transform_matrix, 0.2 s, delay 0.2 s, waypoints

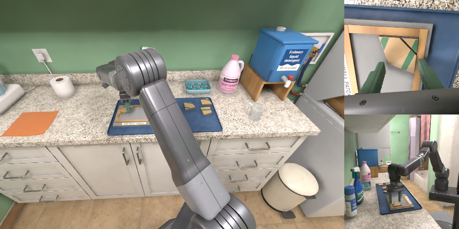R 332 612 922, 0 0 -100, 72 70 0, 54. Camera -99 49 1466, 62 41 -67, 55 -84 0
matrix: -0.698 0.716 0.001 0.332 0.716 0.698 -0.004 0.612 -0.004 -0.002 -1.000 0.922; gripper: 0.054

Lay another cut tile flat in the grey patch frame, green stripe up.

matrix: -0.463 0.886 0.000 0.353 0.886 0.463 -0.005 0.550 -0.005 -0.002 -1.000 0.936; gripper: 0.065
